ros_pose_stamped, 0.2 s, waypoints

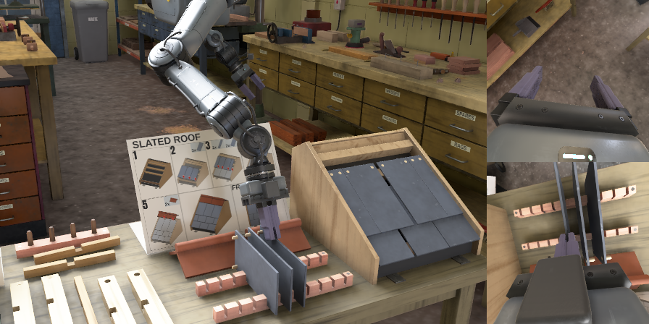R -93 -788 109, 1 -47 -88, -100 -2 0, 4. L 428 382 140, 55 -38 -74, -75 -61 -25, 94. Base. Camera -597 -1732 671, 39 85 -35, 91 -41 1
right_pose: {position: {x: -0.0935, y: -0.7883, z: 0.1095}, orientation: {x: 0.693, y: -0.679, z: 0.174, w: 0.169}}
right_gripper: {position: 0.0044}
left_pose: {position: {x: 0.4277, y: 0.3823, z: 0.1401}, orientation: {x: 0.823, y: -0.442, z: 0.355, w: 0.039}}
left_gripper: {position: 0.0940}
base: {forward: 0.0000, left: 0.0000, turn_left: 0.000}

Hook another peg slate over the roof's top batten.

right_pose: {position: {x: -0.0935, y: -0.7883, z: 0.1165}, orientation: {x: 0.693, y: -0.680, z: 0.173, w: 0.168}}
right_gripper: {position: 0.0000}
left_pose: {position: {x: 0.4278, y: 0.3822, z: 0.1401}, orientation: {x: 0.823, y: -0.442, z: 0.355, w: 0.039}}
base: {forward: -0.0001, left: 0.0000, turn_left: 0.000}
